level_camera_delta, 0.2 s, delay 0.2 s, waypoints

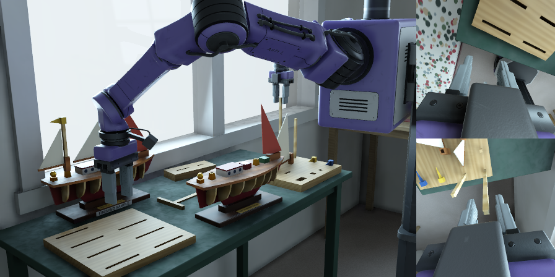R 296 332 1987, 0 100 0, -74 0 67, 34. L -211 386 1039, 0 100 0, 51 0 86, 45. Base. Camera 598, 0 24 97, 100 2 0

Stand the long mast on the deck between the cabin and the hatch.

R500513500500500500500 L500500500500500500500 B500500499
